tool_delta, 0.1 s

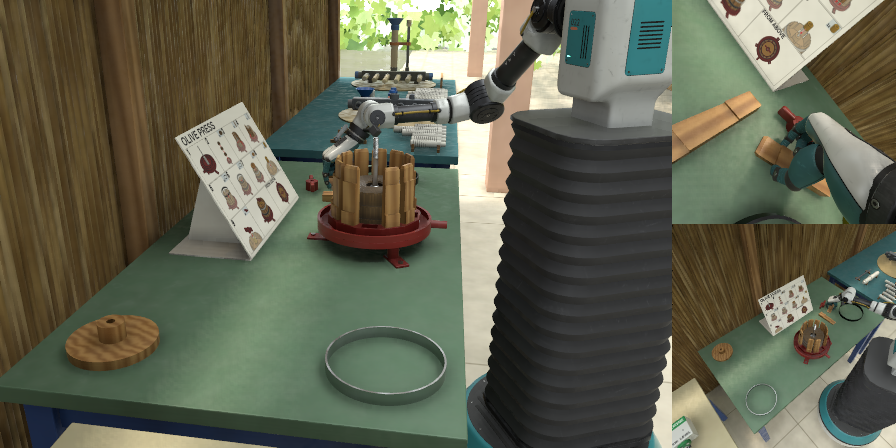R 4 544 1736, 0 100 0, -97 0 -24, 17, tips 15 25 124, 15 70 125, 6 43 70, -10 40 62, -21 39 56. Base. Camera 560, 0 36 93, 100 0 0

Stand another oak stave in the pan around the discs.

R500500500500500500485t501505499i501495499m500500497r500501498l500501499
